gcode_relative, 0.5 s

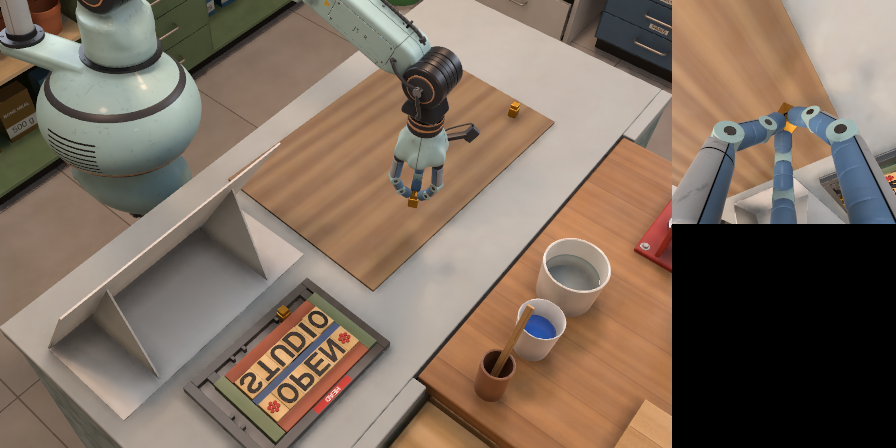R -115 -673 91, -5 -1 -100, -98 -17 5, 7, tips 0 -7 146, 13 6 148, -12 6 148. Base. Camera -979 -903 1116, 56 25 -79, 42 -91 1

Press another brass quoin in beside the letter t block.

G91 G1 X0.0 Y0.0 Z0.0 A0.0 B0.0 C0.0 S0.0
M100 (base) -45.2 3.9 -13.8
